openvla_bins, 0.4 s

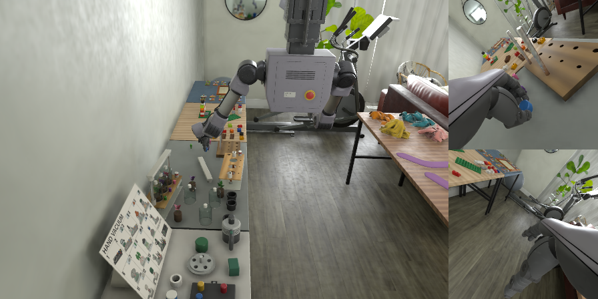R 608 -192 2301, -1 89 46, 5 -46 89, 96, tips 15 -12 123, 26 105 124, 5 106 125, -16 106 122, -40 102 103. L -123 -9 2251, 0 85 52, -23 51 -83, 17, tips 14 -30 124, 22 -63 126, 5 -63 125, -11 -40 62, -27 -37 56. Base. Camera 1092, 1 -89 -46

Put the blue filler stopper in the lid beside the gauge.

128 128 128 128 128 128 255 128 128 128 128 128 128 128 128 128 128 128 128 128 128 128 192 121 67 150 138 126 7 128 129 129 127 129 128 128 128 128 128 127 125 128 127 125 128 128 128
